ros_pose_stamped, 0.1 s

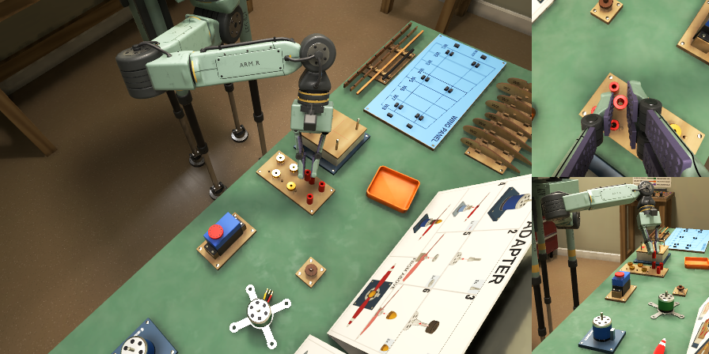R 747 -80 957, 41 -38 -83, -68 -73 0, 14. Camera 1095 -364 1648, -47 24 -85, 56 83 -8
pose: {position: {x: 0.7467, y: -0.0800, z: 0.9573}, orientation: {x: 0.890, y: -0.350, z: 0.271, w: 0.106}}
gripper: {position: 0.0142}

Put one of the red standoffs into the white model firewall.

pose: {position: {x: 0.7416, y: -0.0647, z: 0.9963}, orientation: {x: 0.913, y: -0.287, z: 0.278, w: 0.087}}
gripper: {position: 0.0109}
